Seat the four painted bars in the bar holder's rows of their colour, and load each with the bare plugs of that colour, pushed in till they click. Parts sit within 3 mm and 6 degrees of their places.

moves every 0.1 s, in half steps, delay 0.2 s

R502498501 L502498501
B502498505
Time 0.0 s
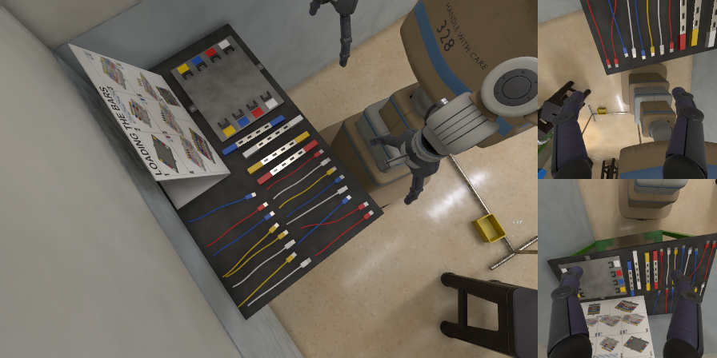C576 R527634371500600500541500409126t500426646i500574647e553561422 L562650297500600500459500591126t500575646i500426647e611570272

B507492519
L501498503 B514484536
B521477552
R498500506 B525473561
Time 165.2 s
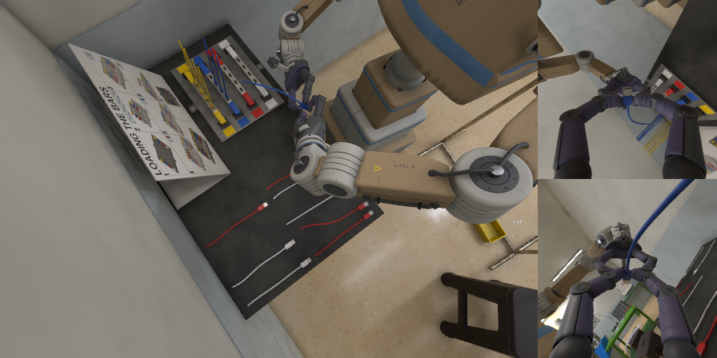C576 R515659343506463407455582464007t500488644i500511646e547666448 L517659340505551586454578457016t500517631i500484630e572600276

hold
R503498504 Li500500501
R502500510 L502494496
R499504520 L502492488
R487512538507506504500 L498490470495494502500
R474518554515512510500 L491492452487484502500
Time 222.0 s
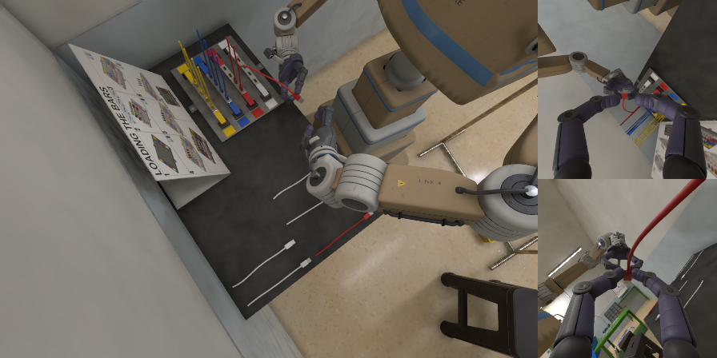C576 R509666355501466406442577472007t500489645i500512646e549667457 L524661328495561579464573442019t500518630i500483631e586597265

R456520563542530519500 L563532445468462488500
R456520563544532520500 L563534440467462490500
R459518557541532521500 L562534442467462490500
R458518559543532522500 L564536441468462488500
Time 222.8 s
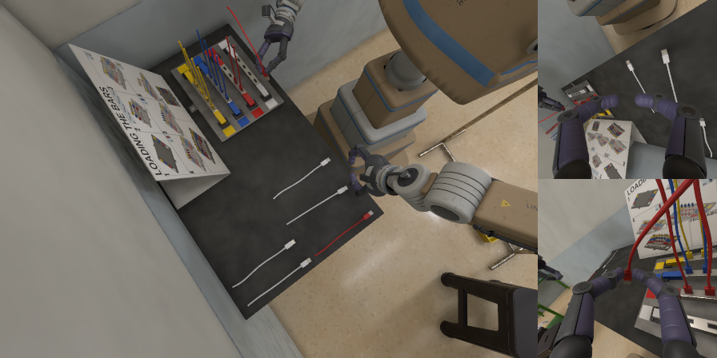C576 R489676381459520411425549545007t500489645i500512646e564665475 L549676302474590534517539410019t500518630i500483631e613595253

R457522557544532520500e532508483 L561538444466460487500e497498501
R455526551541532521500e534512461 L557542446468462488500
R452532545539530520500e529514448 L553550451472466490500
R452542522529522513500 L540562462477474492500
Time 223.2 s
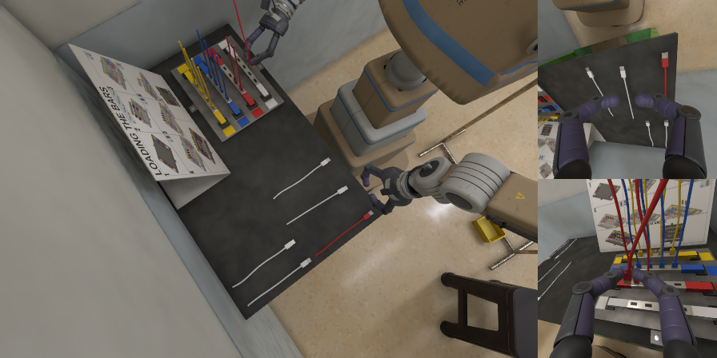C576 R480681392440535429432523569007t500489645i500512646e568666475 L560684290475597508542518411019t500518630i500483631e615595253

R451548499518514509500 L526568475484482496500
R458544485509508505500 L513562489490492497500
R469534482 L508552497
R481524484 L504536502
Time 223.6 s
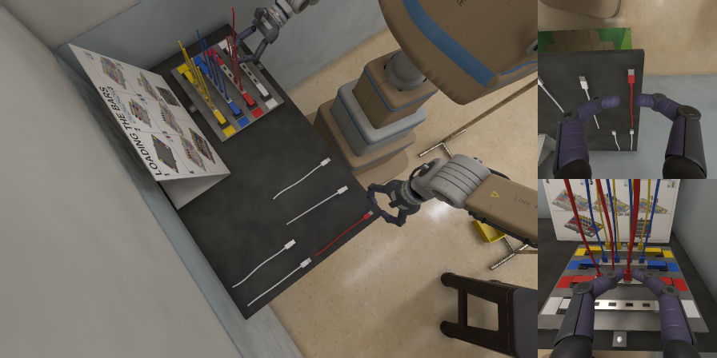C576 R469690398426542448443501582007t500489645i500512646e570668465 L568697281481597488559502420019t500518630i500483631e612601254

R489514492 L503520504
L501506503
hold
R502498501
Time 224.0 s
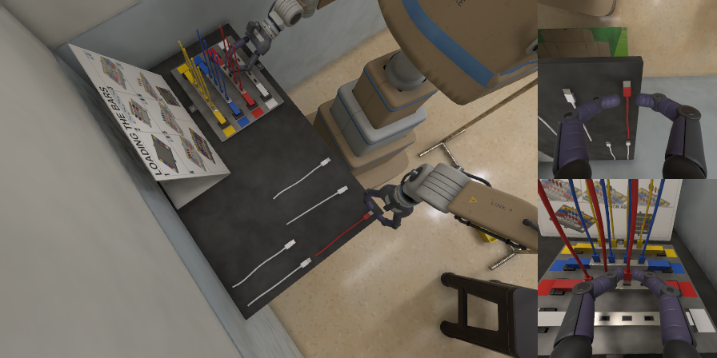C576 R464696394425542449444499583007t500489645i500512646e566669460 L569705281482597486560500420019t500518630i500483631e610606255

hold
hold
hold
hold
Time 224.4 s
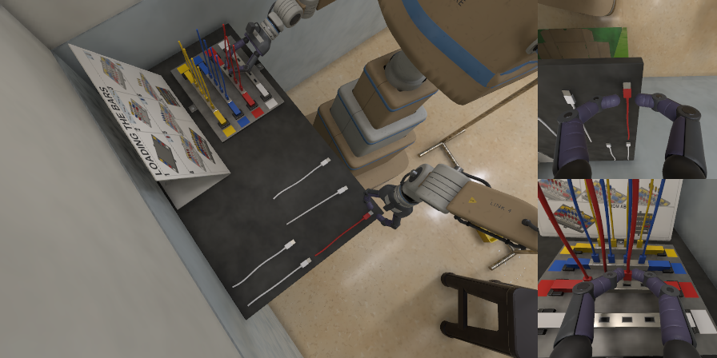C576 R464696394425542449444499583007t500489645i500512646e566669460 L569706281482597486560500420019t500518630i500483631e610606255

hold
R501498503497494501500 L499500502
R500500504496488500500 L497506501
R499504506 L496514500500502500500
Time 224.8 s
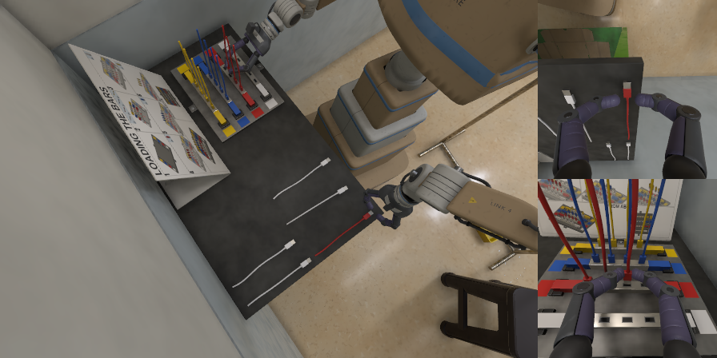C576 R464696394425542449444499583007t500489645i500512646e566669460 L569706281482597486560500420019t500518630i500483631e610606255

R501506503 L495520497
R502506501 L496520498500502500500
R502504501 L500516500
R502506501 L502510501
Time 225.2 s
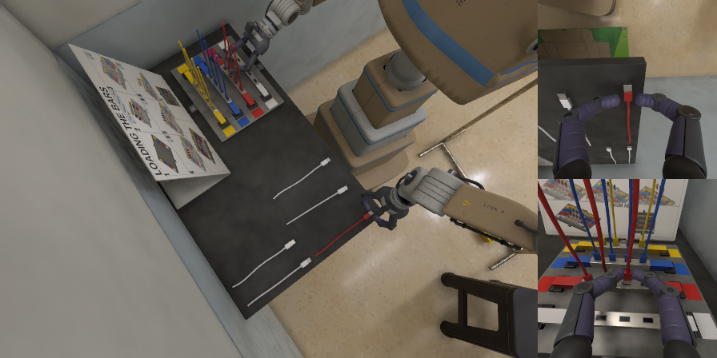C576 R464698394427541445440500580007t500489645i500512646e564668463 L568710280482597487559500419019t500518630i500483631e609609255

R502506501 L502506501
hold
L501498503
R501500503
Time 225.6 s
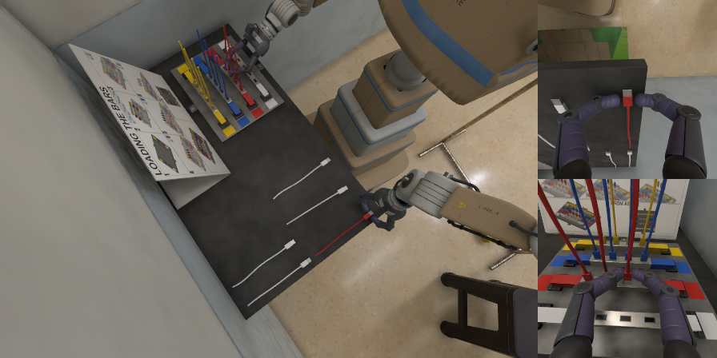C576 R464699394427541445440500580007t500489645i500512646e564669462 L568712280482597487559500419019t500518630i500483631e609610255

hold
Lt500494500i500505500
R501504503 L502500501
R501508503 Lt500494500i500505500
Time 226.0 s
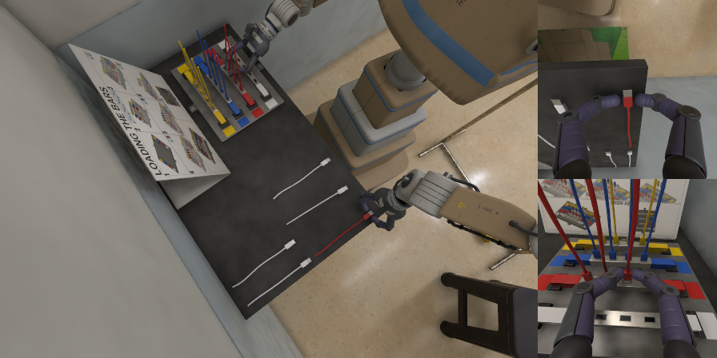C576 R464699394427541445440500580007t500489645i500512646e564669462 L568712280482597487559500419017t500517630i500483631e609610256

R502510501 L501500503t500496500i500505500
R502510501 Lt500500499i500504498
R501514503 Lt500496496i500510494
R503514504 Lt500492493i500516489
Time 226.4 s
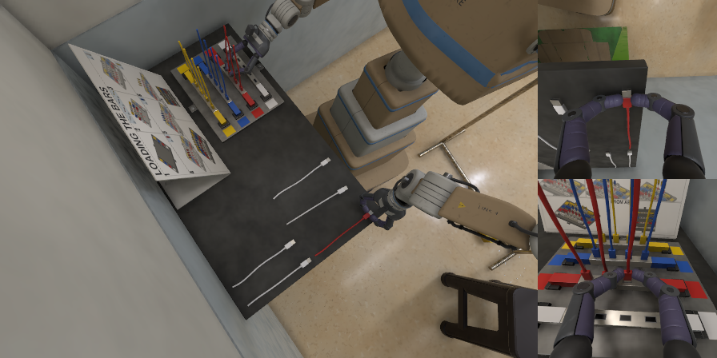C576 R464700394427540445440500580007t500489645i500512646e564669462 L568712280482597487559500419009t500512630i500487631e609610256

R503512504 Lt500493496i500512493
Lt500492496i500513493
Li500514493
Lt500491495i500515492
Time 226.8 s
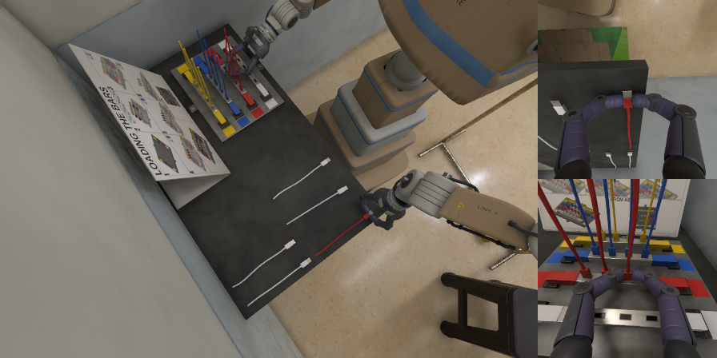C576 R464701394427540445440500580007t500489645i500512646e564669462 L568713280482597487559500419008t500513629i500488630e609610256

Lt500490495i500516491
Rt500518491i500472485 L502496501
R501500503t500506497i500490496 L502490501t500489494i500517490
R501496503t500499500i500501500 L501482503
R501494503t500497500i500503500 L501468503i500518488e496478498
R502492505t500495500i500505500 L501452503
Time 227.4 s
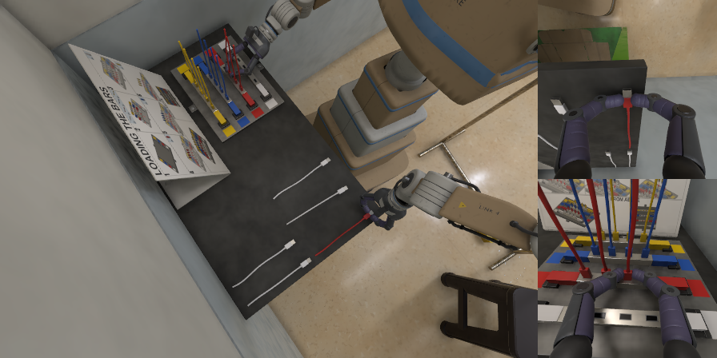C576 R464701394427541445440500580008t500488645i500513646e564669462 L568712280482597487559500419008t500512630i500488631e609610255

R506488514t500486500i500513500 L501436503
R514480521498500499500t500485500i500511500 L500428504501502498500
R531468532t500490500 L493422514506506501500
R548456538493500501500t500497500i500503500 L484424523512512504500
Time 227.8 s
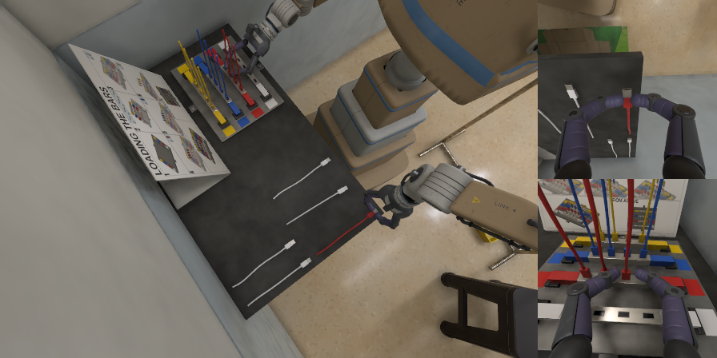C576 R465700396427541445440501580026t500479646i500521646e565668463 L568701280481597487559500419008t500512630i500488631e610604254

R565442531476500503500t500501500 L468434535518522505500
R571430519460500504500 L455446547523530508500
R571424506451500504500 L450456553527534509500
R571426494447496502500 L449462555529534509500e498488499
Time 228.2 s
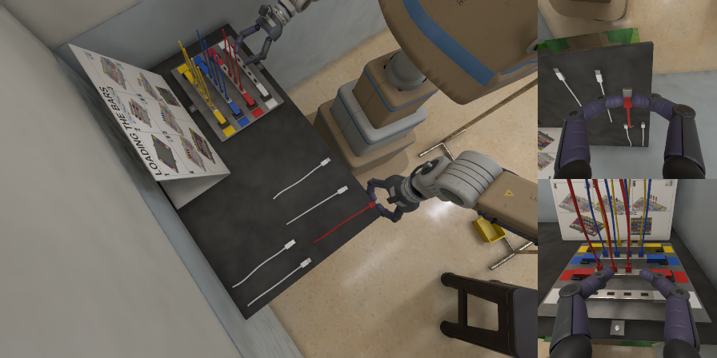C576 R477688402427532439440512579037t500473646i500526646e578666472 L562686287477597502546513412007t500513630i500488631e614596253

R567436480447488497500 L447464554529534509500e488492501
R559446465450480492500e511490522 L447462554530534511500e483494502
R549460453455472488500e484492519 L447462554530536511500
R542468445461464484500e462498512 L446462555530536511500
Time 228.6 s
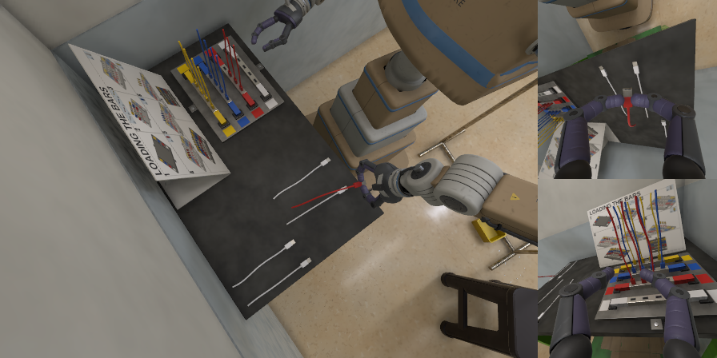C576 R491674398432510427436541565036t500473646i500526646e588663476 L551678299475593528522534408007t500513630i500489631e612594254

R535482442466460482500 L449466555529534509500
R531486437468458483500 L447464554528532510500
R528488433469456482500 L446464555530534511500
R526490432471456483500 L447466554530534511500
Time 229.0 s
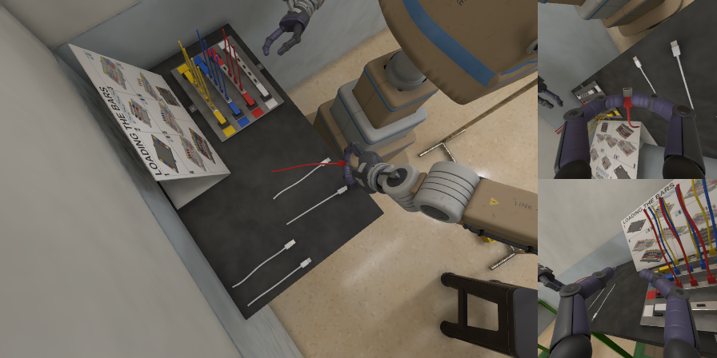C576 R499669387451497413429560537036t500473646i500526646e582663478 L541672310478584550499551414007t500513631i500489630e606594255

R527490431471456483500 L446464556531534509500
R526490432473456483500 L449466555529534509500t500488492i500517490
R528490433473456482500 L450466553527532509500
R528490433473458482500 L453468552527530509500
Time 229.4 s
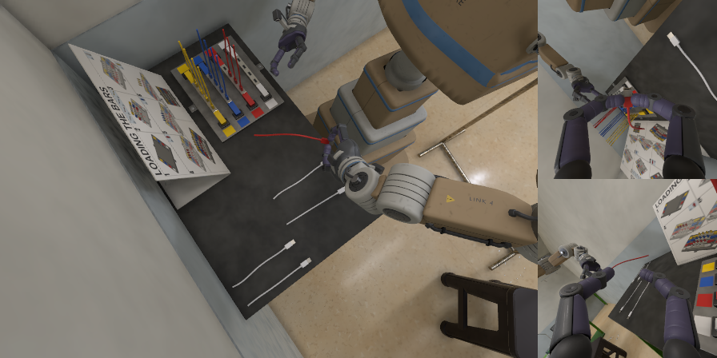C576 R505667372479481404432573501036t500473646i500526646e567666473 L529664321488569571476567430007t500513631i500489630e594596260

R527490435474460484500 L460474551523526508500
R523488438478466486500 L468482549519522507500
R519482438485474490500 L479494545512516506500
R518476435490480493500 L490502540507508504500
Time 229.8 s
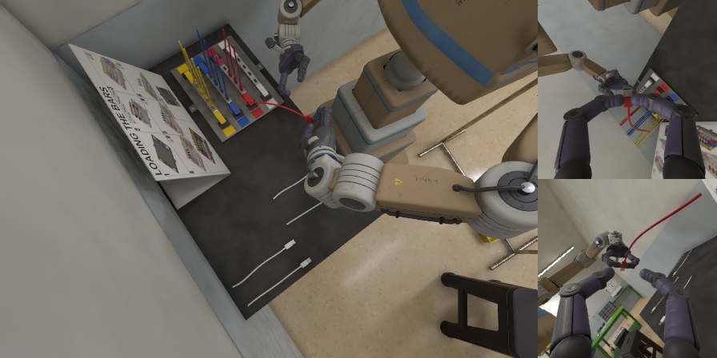C576 R511665358503463407446578467036t500473646i500526646e549666460 L520659332501555583459576450007t500513631i500489631e578597270

R512478450 L500506527504502502500
R509484469 L503506515
R505490487
R502494496500500500500 L502498505
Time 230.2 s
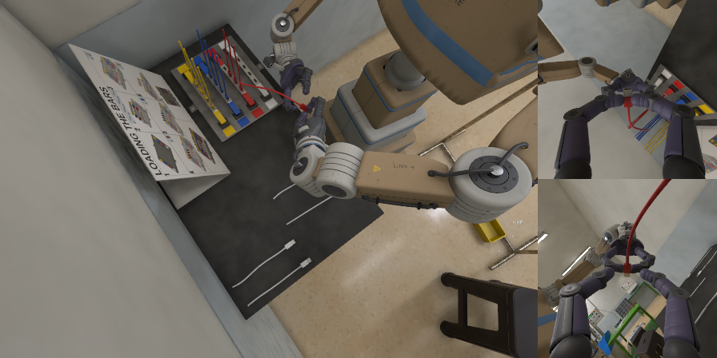C576 R514661346512457411454578457036t500473646i500526646e540663448 L518659339505551586454577457007t500513631i500489631e572600277

hold
hold
hold
hold
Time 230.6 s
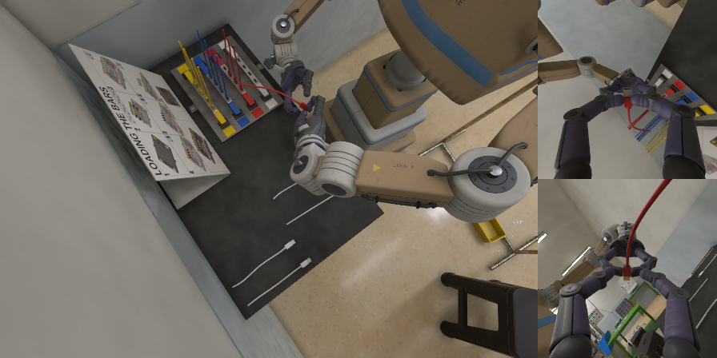C576 R514661345512457411454578457036t500473646i500526646e540663446 L517660340505551586454577457007t500513631i500489631e572600277

hold
R502494496505498503500t500501500i500498500
R502490492510496503500t500504500i500496500
R503488490510494503500
R502490492508496502500t500504500i500496500
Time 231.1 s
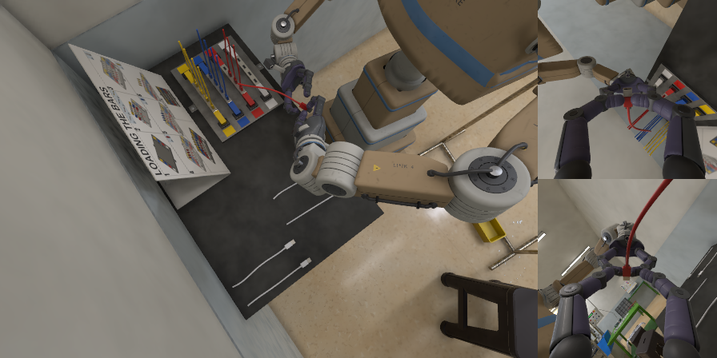C576 R514661344513459410454578458036t500473646i500526646e540663446 L517660340505551586454577457007t500513631i500489631e572600277

R502492496t500504500i500496500
R502494501502500501500t500504500i500496500
Rt500504500i500496500
Rt500504500i500496500
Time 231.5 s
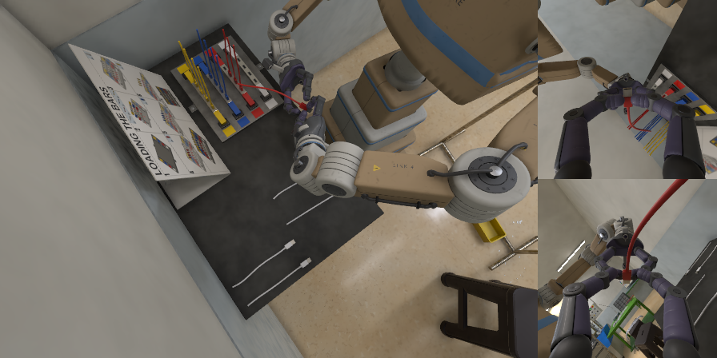C576 R514659342516464408454580461026t500478646i500521646e539663446 L517660340505551586454577457007t500513631i500489631e572600277

Rt500504500i500496500
Rt500504500i500496500
Rt500504500i500496500
Rt500504500i500496500
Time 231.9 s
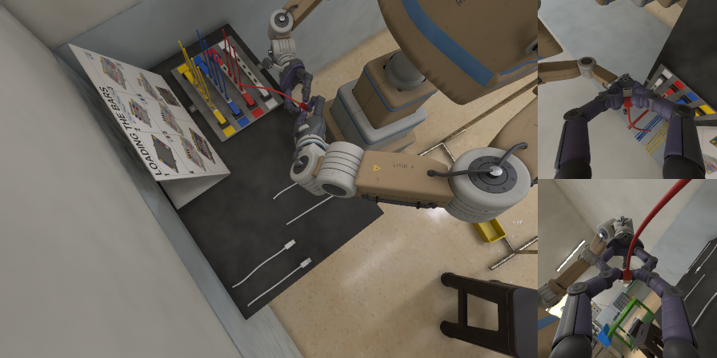C576 R514659343516464408454580461017t500483646i500517646e539663446 L517660340505551586454577457007t500513631i500489631e572600277

Rt500504500i500496500
Rt500503499i500494498
Rt500513494i500480490
Rt500522488i500468481
Rt500524486i500465478
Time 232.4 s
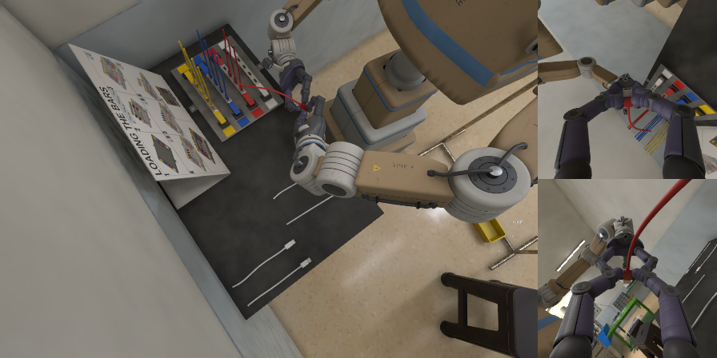C576 R514659343516464408454580461010t500487646i500513647e539663446 L517660340505551586454577457007t500513631i500489631e572600277

Rt500524487
Rt500524487
Lt500488491i500516490
hold
Lt500491493i500513493
Lt500497498i500505498
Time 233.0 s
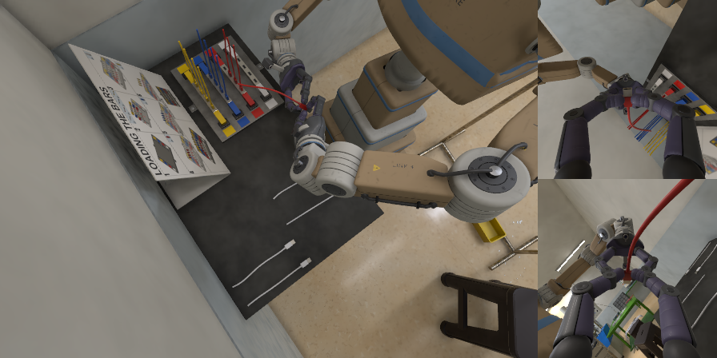C576 R514659342516464408454580461007t500488645i500512645e539663446 L517660340505551586454577457007t500513631i500489631e572600277

Lt500501500i500499500
Lt500503500i500497500
Lt500506500i500494500
Li500494500
Lt500503500
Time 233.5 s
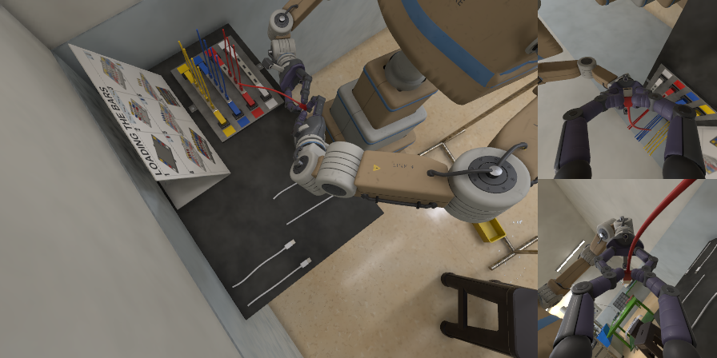C576 R514659343516464408454580461007t500488645i500512645e539663446 L517660340505551586454577457010t500515631i500488631e572600277

hold
Lt500499500
hold
R503498504
R502500510 L504494497
R499504520502500501500 L502490488
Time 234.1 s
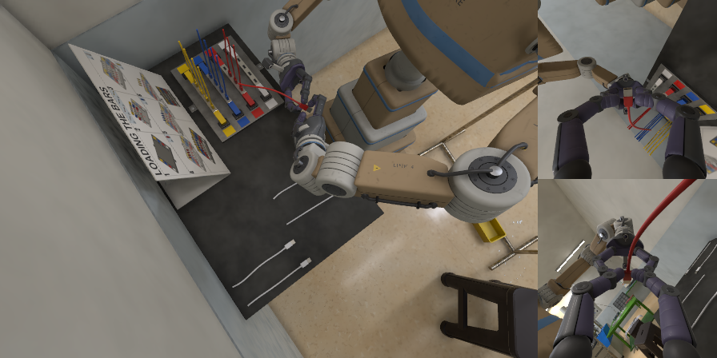C576 R514659343516464408454580461007t500488645i500512645e539663446 L517660340505551586454577457019t500518631i500482631e572600277

R489512539507506504500 L500488469496496500500
R476518560515512510500 L499490450491488500500
R465520572525520517500 L500506430481474497500
R456520572534528522500 L500522419472462497500
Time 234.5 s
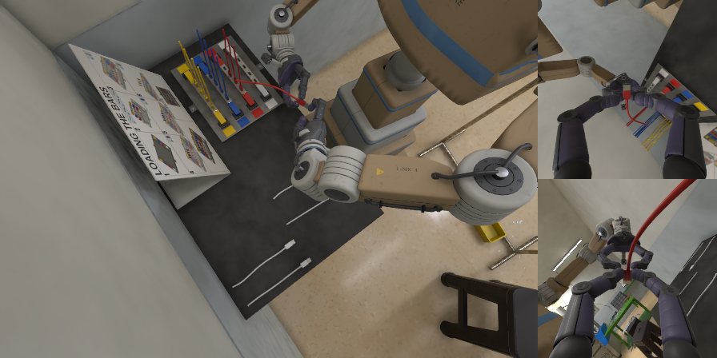C576 R512662348514468406451580465007t500488645i500512645e540663450 L517658335503553585455576454019t500518631i500482631e573599276

R454520571537532524500 L500532414468456497500
R451522572539534525500e527494573 L499534411465454498500
R449522573538534527500 L496536412463454497500e542490472
R449522573538534527500 L496536412463454497500e535486480
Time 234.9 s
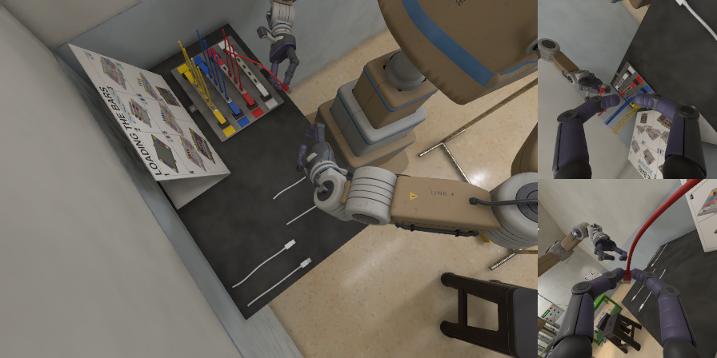C576 R502667363498493400435576496007t500489645i500512645e547665466 L516664317482568571472566430019t500518631i500482631e583597267

R451522572539534525500 L497536415466454496500
R452522570539534525500 L495534414465454498500
R452522570539534525500 L494536416465454498500
R451524569539534525500 L494538416463454497500
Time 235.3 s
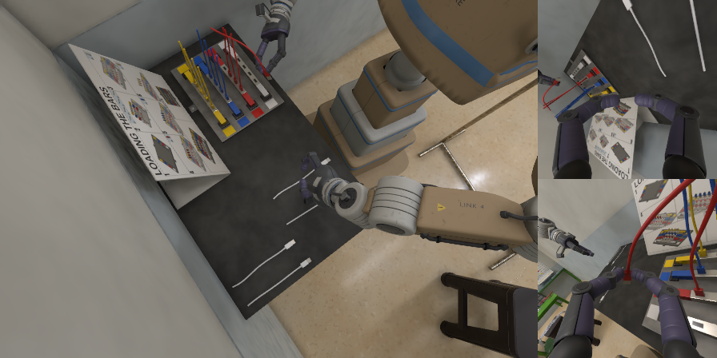C576 R489674380469521407425555537007t500489645i500512645e553662481 L514674295464585539505543410019t500518631i500482631e592595261

R452524567538532527500 L495538419464454495500
R451526569538534527500 L494538416463452497500
R450526566539534525500 L493540418465454498500
R449530559537532524500 L493546422467456499500
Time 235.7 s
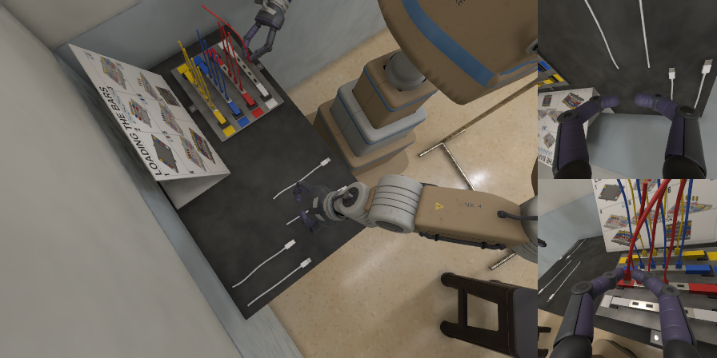C576 R479679393447535423429530563007t500489645i500512645e558661484 L512681278459591508533523408019t500518631i500482631e591596261

R447540538530526520500 L495562436472464497500e457532532
R445550514522520514500 L495574453479474498500e456542536
R452548493511512508500 L497570476487486500500
R463542481 L500562491493494501500
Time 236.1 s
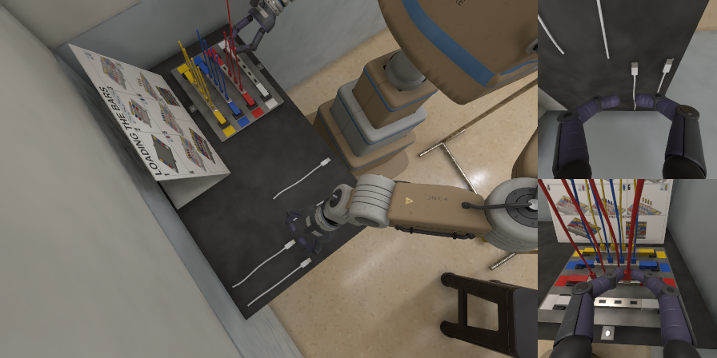C576 R467687404427542445441503581007t500489645i500512645e564664479 L511693262463590477558504419019t500518631i500482631e585601266

R478530482 L502544501
R489516487 L503524504
R495506493 L503510504500500500500
R499500497
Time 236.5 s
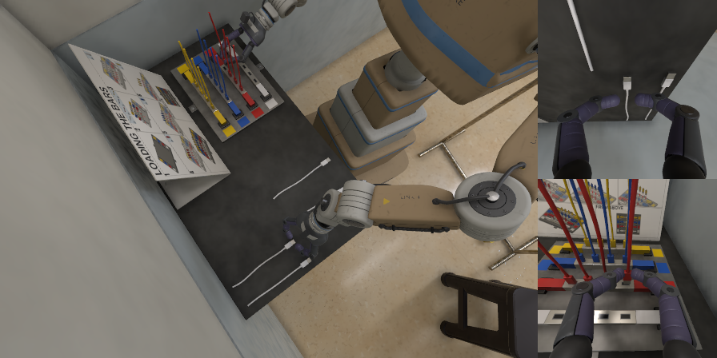C576 R460695402424542450444499583007t500489645i500512645e561666471 L511704260464589472562500421019t500518631i500482631e580609270

hold
hold
hold
hold
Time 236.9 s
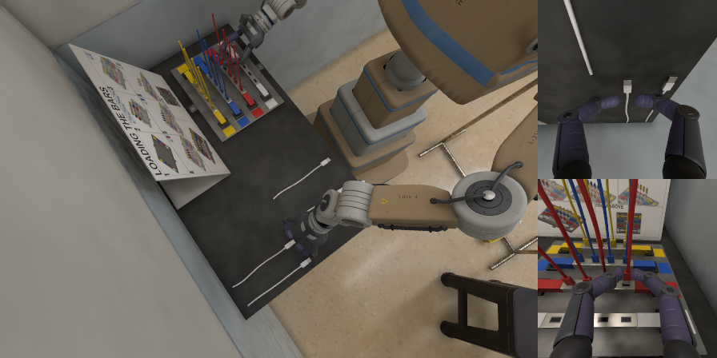C576 R459696401424542450444499583007t500489645i500512645e560666469 L511706260464589472562500421019t500518631i500482631e580610271

hold
R502498501500498500500 L500500500500502500500
R504500500497498501500 L499506497
R504502502 L497514496500506500500
R502504501 L496520495500508500500
R502506501 L497520496
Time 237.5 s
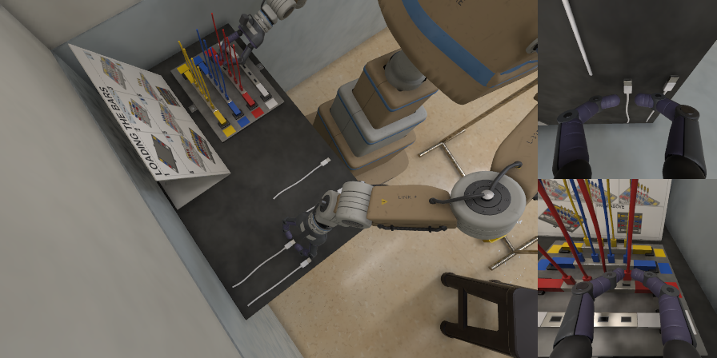C576 R459696401425541449443499582007t500489645i500512645e560666470 L510706260464589472561500421019t500518631i500482631e580611271

R502506501 L501516498
R502506501 L500510500
R502506501 L502506501
hold
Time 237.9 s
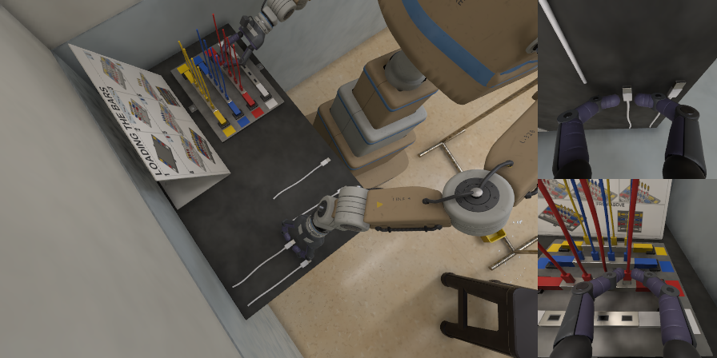C576 R460698401425541448443499582007t500489645i500512645e560666470 L509711259463589474558500419019t500518631i500482631e579614273

L502498501
hold
hold
R502504501 L501498503t500495500i500505500
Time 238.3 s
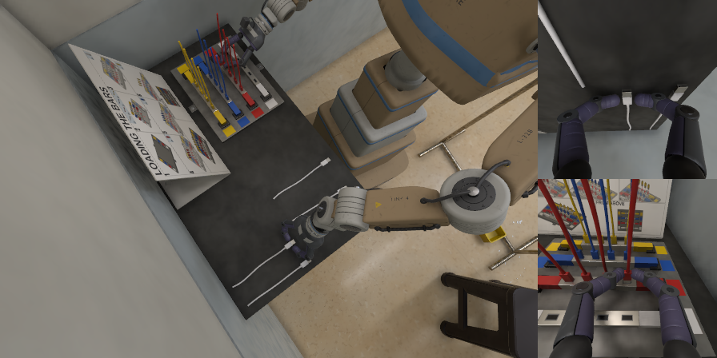C576 R460699401425540448443499582007t500489645i500512645e560667469 L509712258463589474558500419019t500518631i500482631e579615273

R502508501 L502500501
R502512501 L502500501i500505500
R502512501 Lt500497500i500505500
R502514501 Lt500500499i500504498
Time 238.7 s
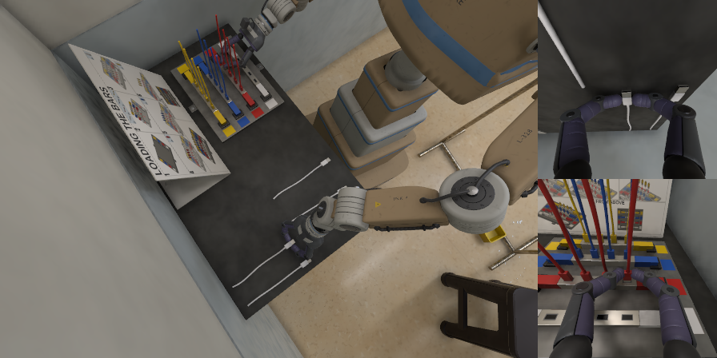C576 R459699401424540448443499582007t500489645i500512645e560667469 L509712259463589474558500419011t500514630i500486631e579615273

R502516501 Lt500496496i500510494
Lt500492494i500515490
hold
Lt500496498i500508496
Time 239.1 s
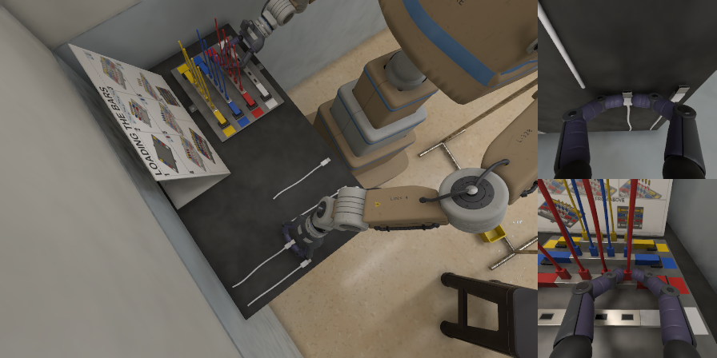C576 R459701401424540448443500582007t500489645i500512645e560667468 L509713259463589474558500419008t500513629i500488630e579615274

Lt500497498i500506497
hold
Rt500517492i500474487 L502496501t500496498i500508496
R504500502t500505498i500492497 L502490501t500497498i500506497
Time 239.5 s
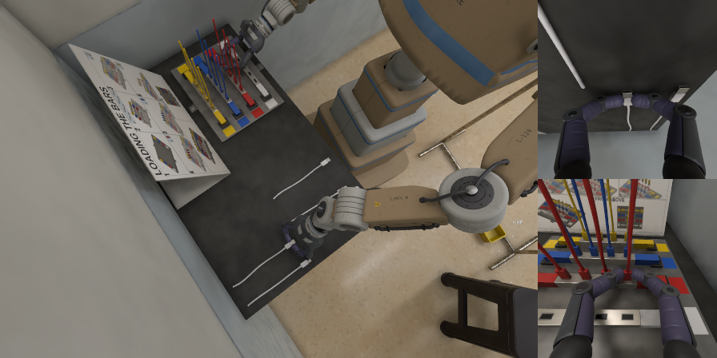C576 R459701401424540448443500582007t500489645i500512645e560667468 L509713259463589474558500419008t500513629i500488630e579615274

R503496504t500499500i500501500 L502478501t500495498i500507497
R501494503t500497500i500503500 L503462504
R502494505t500495500i500505500 L504446505
R507488513t500487500i500513500 L504430505
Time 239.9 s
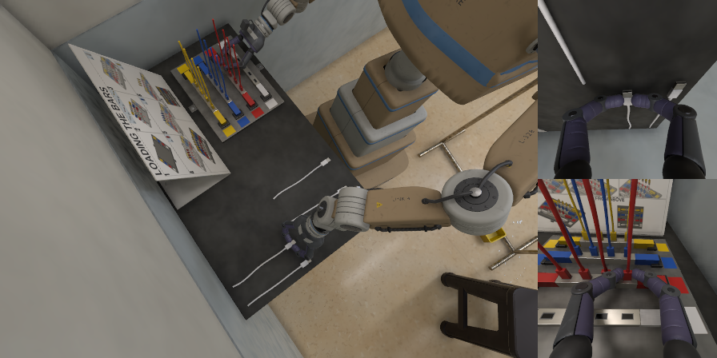C576 R459701401425541448443500582010t500487645i500514646e560667469 L509710259463589474558500419008t500513629i500488630e579614273

R518478521t500485500i500511500 L506422510502504501500t500494497i500510495e510448480
R537466528498498499500t500490501i500508501 L508418524508510502500t500493496i500512493
R552460525491494495500t500497501 L509424539514518503500t500492495i500514492
R557458494479484489500t500501501e510484550 L511436557522526505500t500491495i500515491
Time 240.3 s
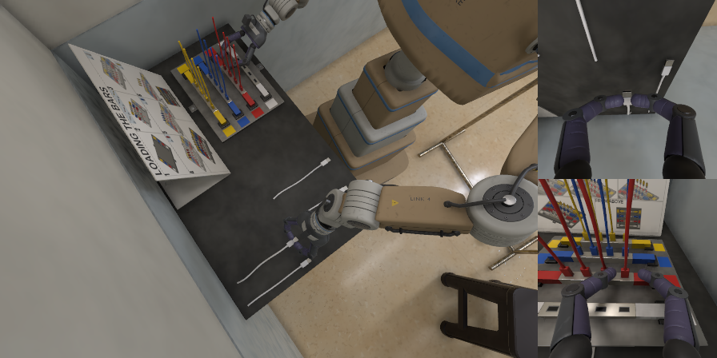C576 R462698404425541448443500582034t500473645i500524646e562666471 L510696260462589475557501418008t500513630i500488630e582605268

R556460462466474482500 L511448574529532509500t500490494i500517490
R551464445461470480500t500501500 L510458580531536509500t500489493i500517489
R550466443460468477500 L510462580531538509500i500518489
R551466441460466477500 L510460580533538510500
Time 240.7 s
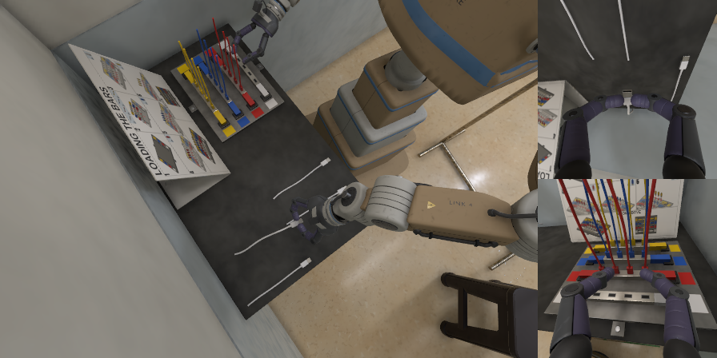C576 R474690401436537433434519573036t500473646i500526647e565663481 L512684273455589498540518410008t500513630i500488630e590598262

R551466441460466477500 L512462581534538509500
R552464439458468476500 L511462582534538509500e512502495
R549466440458468476500 L509462582533538510500e505504498
R550466438458466476500 L509460583535540511500e499508502
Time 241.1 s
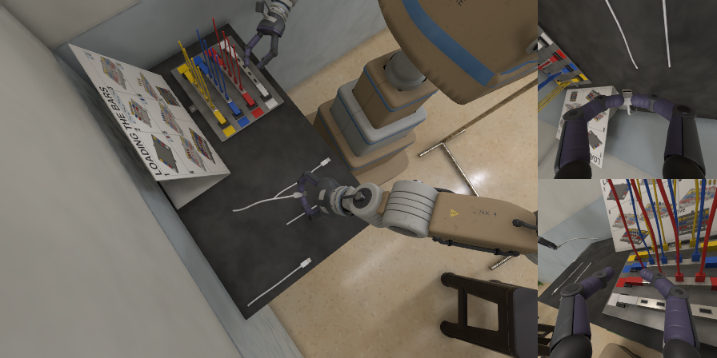C576 R484683388458524412426547548036t500473646i500526647e560662482 L514676291453583529513540409008t500513630i500488631e597597258

R549468440459468479500 L509462582533538510500e493512505
R550466438459468479500 L509462582533538510500e480512508
R550466438460468477500 L509462583533538510500e473516513
R550468438462468478500 L509464583533538510500
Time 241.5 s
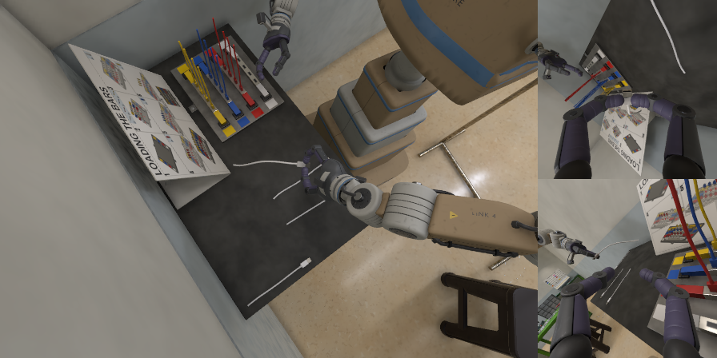C576 R497675372485497401430571509036t500473646i500526647e552664473 L516667311461568562483562423008t500513630i500488631e597599258

R550466438462470478500 L509464583533538510500t500490495i500516491
R550466438462470478500 L508468581528534510500t500489494i500517489
R548466435465472482500 L507474578527530509500t500490494i500516490
R538468436475480487500 L503488564518520505500t500492495i500514492
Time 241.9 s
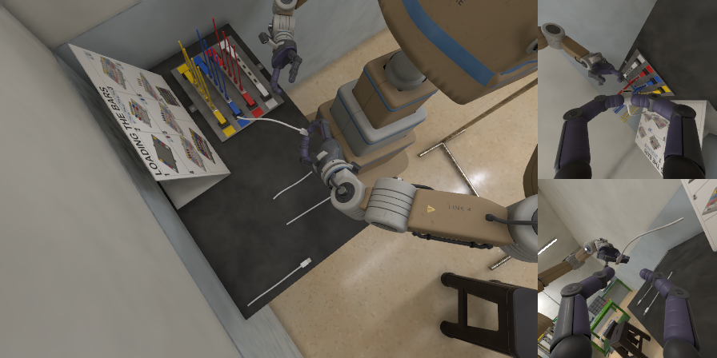C576 R508667359504470405445579473036t500473646i500526647e545665460 L518660328477549584461574446008t500513630i500488631e590603262

R526468441484486492500 L500500547508510502500t500495497i500509495
R516474456 L499504529
R509482471498498499500 L500504518502500501500
R504490488 L500500509
